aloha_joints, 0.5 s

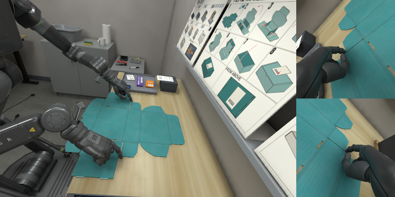R joints 19 27 -31 102 8 -71 34, 489 -206 825, 5 -7 -100, 100 0 5, 0, tips 33 78 94, 29 112 121, 5 40 64, -10 38 58, -22 37 54. L joints 27 34 -46 102 12 -70 47, 489 193 825, 5 7 -100, -100 0 -5, 0, tips 33 -78 95, 30 -114 120, 5 -41 64, -10 -37 58, -22 -37 55. Torso joints 359. Base. Camera 591 -503 1303, 7 83 -55, 99 0 13
[0.476, 0.602, -0.802, 1.779, 0.206, -1.230, 0.821, 0.00, 0.033, -0.078, 0.095, 0.030, -0.114, 0.120, 0.005, -0.041, 0.064, -0.010, -0.037, 0.058, -0.022, -0.037, 0.055, 0.325, 0.477, -0.538, 1.781, 0.146, -1.242, 0.592, 0.00, 0.033, 0.078, 0.094, 0.029, 0.112, 0.121, 0.005, 0.040, 0.064, -0.010, 0.038, 0.058, -0.022, 0.037, 0.054, 0.359, 0.000, 0.000, 0.000]

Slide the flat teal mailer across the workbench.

[0.436, 0.636, -0.796, 1.836, 0.207, -1.246, 0.833, 0.00, 0.032, -0.078, 0.095, 0.029, -0.104, 0.123, 0.005, -0.041, 0.064, -0.010, -0.037, 0.058, -0.022, -0.038, 0.056, 0.287, 0.484, -0.546, 1.835, 0.132, -1.273, 0.604, 0.00, 0.033, 0.078, 0.095, 0.030, 0.104, 0.124, 0.005, 0.040, 0.064, -0.010, 0.038, 0.058, -0.021, 0.037, 0.054, 0.359, 0.000, 0.000, 0.000]
